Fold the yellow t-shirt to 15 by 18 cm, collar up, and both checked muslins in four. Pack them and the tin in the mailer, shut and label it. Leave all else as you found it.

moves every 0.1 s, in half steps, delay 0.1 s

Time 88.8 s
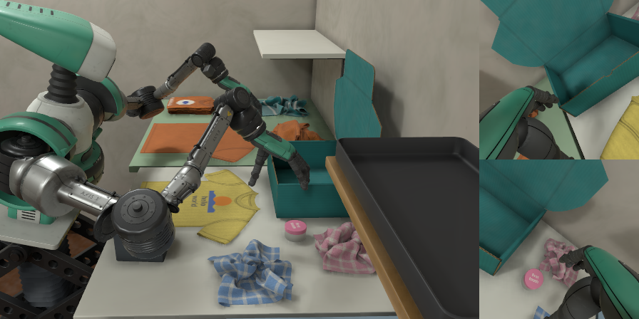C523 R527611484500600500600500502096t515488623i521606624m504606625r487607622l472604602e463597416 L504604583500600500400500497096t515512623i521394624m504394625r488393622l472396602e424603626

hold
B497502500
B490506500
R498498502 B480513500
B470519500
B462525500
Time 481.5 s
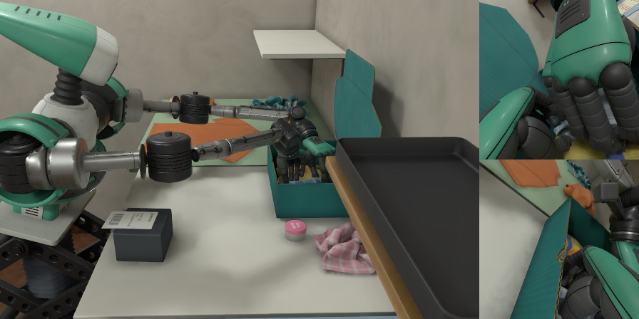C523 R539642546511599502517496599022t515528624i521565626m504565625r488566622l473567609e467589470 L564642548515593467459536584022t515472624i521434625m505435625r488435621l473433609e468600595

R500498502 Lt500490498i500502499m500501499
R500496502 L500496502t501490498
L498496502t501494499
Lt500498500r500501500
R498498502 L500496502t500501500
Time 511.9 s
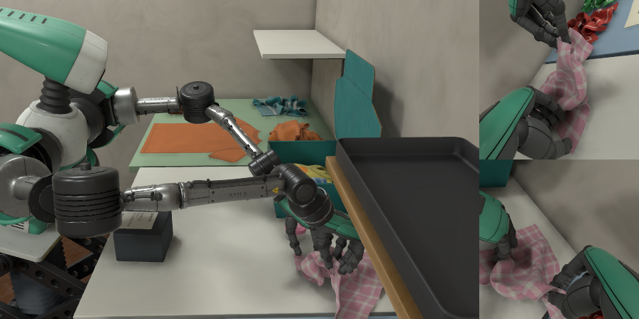C523 R551629430501600500594499535001t515533624i521549625m506550626r487547622l472549609e448575397 L543646465511599492421513560033t515477625i521429626m504429626r488428622l472426609e475583553

L503504496505500505500
L500506498505500507500t500506500
L500506500505500507500
L502508500505500507500t500502500
L500508500505500505500
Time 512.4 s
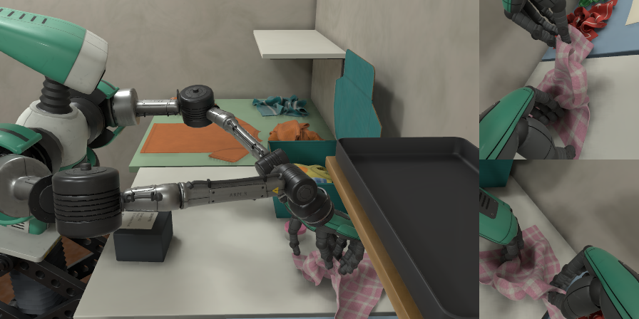C523 R551628430501600500594499535001t515533624i521549625m506550626r487547622l472549609e448575397 L545646464505600496421507561046t515486624i521425626m504425626r488424621l472422609e475584549

L500510500503500505500t500501500m500499500
Lt500497500i500503500m500501500r500504500l500504500
R500500500 L500510500502500502500t501491499i500505499m500502499r500507500l500507500
Lt501489499i500506499m500503500
Lt501491500r500504500l500504500
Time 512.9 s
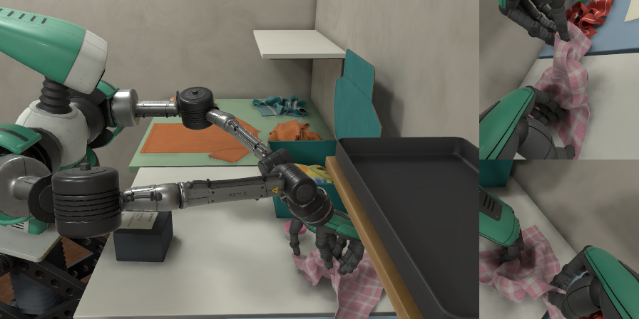C523 R551628430501600500594499535001t515533624i521549625m506550626r487547622l472549609e448575397 L545647464502600499421503561043t515485624i521427625m504426625r487427621l472426609e475585547

Lt500496500r500503500l500503500
Lm500502500r500503500l500503500
L500508502t500500501r500503500l500503500
Lt500497500i500502500m500503500
Lt501485497i500509499m500506499r500502500l500502500
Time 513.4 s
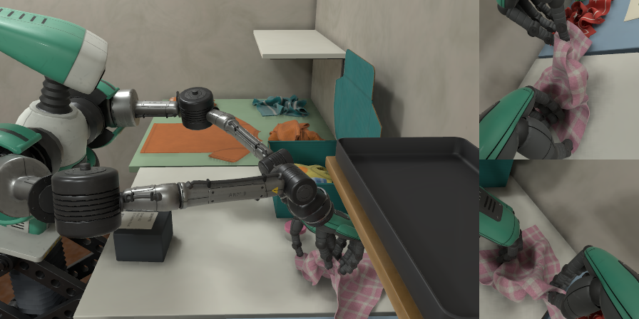C523 R551628430501600500594499535001t515533624i521549625m506550626r487547622l472549609e448575397 L545647463502600499421502561032t515477624i521431625m504429625r488434621l472432609e475585546

Lt503471491i499516496m500509498r500502500
Lt504465486i499519494m500511497r500503500l500503500
Li499516494m500511497r500504500l500505500
Lt502482491m500509498r500505500l501505500
Lt502481491i500515495m500507499r500505500l501505500
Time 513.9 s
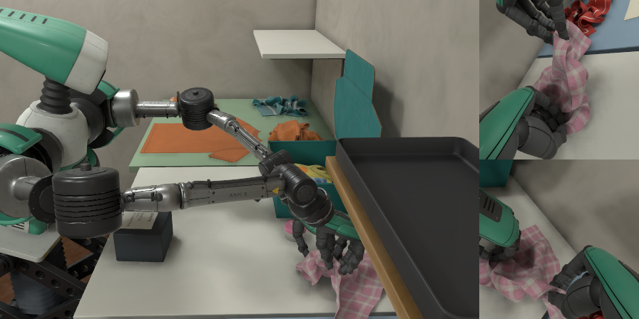C523 R551629430501600500594499535001t515533624i521549625m506550626r487547622l472549609e448575397 L545647463502600499421502561000t517456619i520442623m504442622r488438621l472436609e475585547

Li500516495r500504500l500504500
Lt503480490i499518494m501505499r500504500l500504500
Lt503478489i498519493m501506499r500504500l500504500
Li498519493r500504500l500504500
Lt504477488i499520492m500506498r500503500
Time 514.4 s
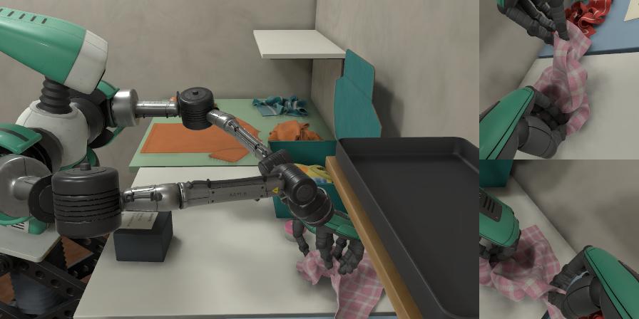C523 R551628430501600500594499535001t515533624i521549625m506550626r487547622l472549609e448575397 L545647463502600498421503561000t516456620i520442624m505446622r488444621l472442609e475585547

Lt504475487i500521492m500507498r500503500l500503500
Li501522491m500507497l500503500
Lr500502500
Lt506473486i503523491m501508497r500502500l500502500
Lm501509496r500503500l500502500
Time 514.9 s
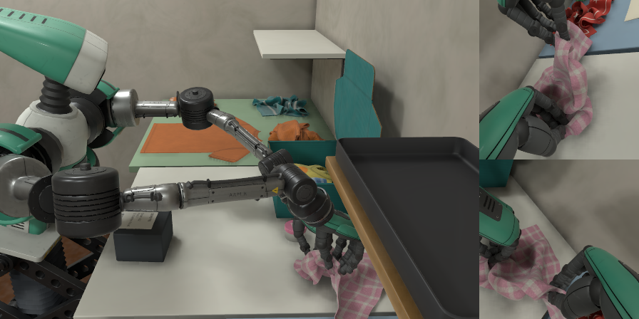C523 R551629430501600500594499535001t515533624i521549625m506550626r487547622l472549609e448575397 L545647464502600498421503561000t514454620i524447624m504447624r488449621l472447610e475585547

Lt505474486
Li499521490m500509496l500502500
Lr500501500
Lt508473485
Lm501510496r500501500
